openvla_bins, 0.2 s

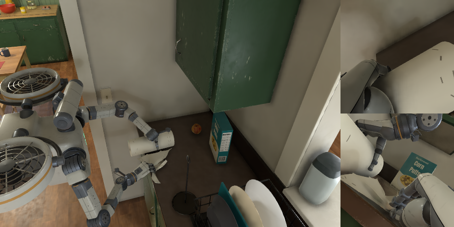R -117 336 1510, 54 23 81, 53 -84 -12, 0, tips 13 42 124, 22 52 126, 6 52 128, -13 48 122, -27 49 109. L -100 183 1645, 13 68 72, 33 66 -68, 92, tips 12 12 122, 20 -99 126, 3 -92 126, -12 -93 122, -28 -100 105. Camera 2107, 1 -80 -60

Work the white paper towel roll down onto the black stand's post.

127 128 129 128 128 128 1 128 128 128 128 128 128 128 128 128 128 128 128 128 128 128 128 127 129 128 128 128 205 128 128 128 128 128 128 128 128 128 128 128 128 128 128 128
